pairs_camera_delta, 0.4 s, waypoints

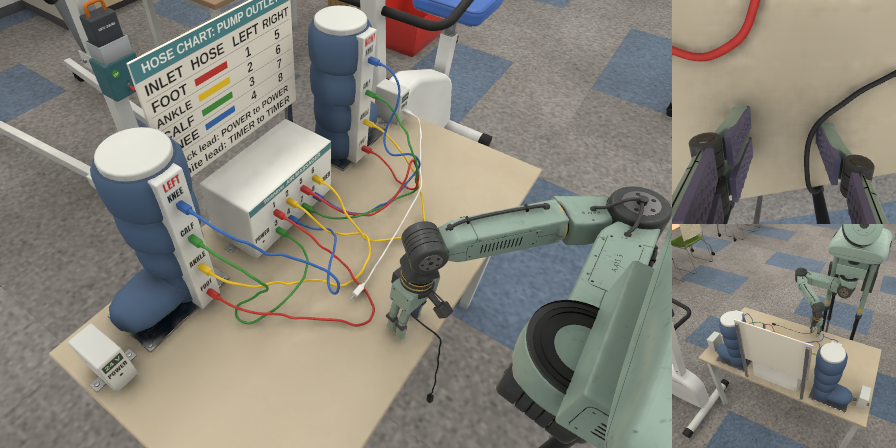R 151 202 1007, -1 66 75, 75 -49 44, 50. Base. Camera 913, 2 -65 -76

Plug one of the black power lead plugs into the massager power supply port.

position x=-4 y=-4 z=+3
